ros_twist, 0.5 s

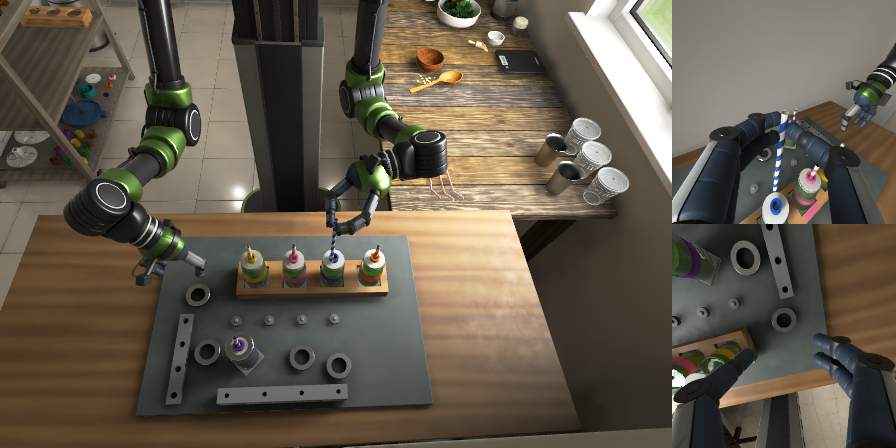R 548 -197 1035, 0 0 -100, -17 -98 0, 64, tips 0 -41 146, 12 39 147, -12 40 147. L 522 132 1181, 78 -59 -21, -60 -80 0, 3, tips 0 10 145, 12 -10 147, -12 -11 146. Base. Camera 890 77 1808, -50 7 -86, 4 100 6

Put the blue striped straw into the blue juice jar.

right_twist: {linear: {x: 0.000, y: 0.000, z: 0.000}, angular: {x: 0.00, y: 0.00, z: 0.00}}
right_gripper: {position: 0.064}
right_thumb: {thumb_x: 0.000, thumb_y: 0.000, thumb_z: 0.000}
right_index: {index_x: 0.000, index_y: 0.000, index_z: 0.000}
right_middle: {middle_x: 0.000, middle_y: 0.000, middle_z: 0.000}
left_twist: {linear: {x: -0.018, y: 0.011, z: -0.005}, angular: {x: 0.00, y: 0.00, z: 0.00}}
left_gripper: {position: 0.000}
left_thumb: {thumb_x: 0.000, thumb_y: 0.000, thumb_z: 0.000}
left_index: {index_x: 0.000, index_y: 0.000, index_z: 0.000}
left_middle: {middle_x: 0.000, middle_y: 0.000, middle_z: 0.000}
cmd_vel: {linear: {x: 0.000, y: 0.000}, angular: {z: 0.000}}
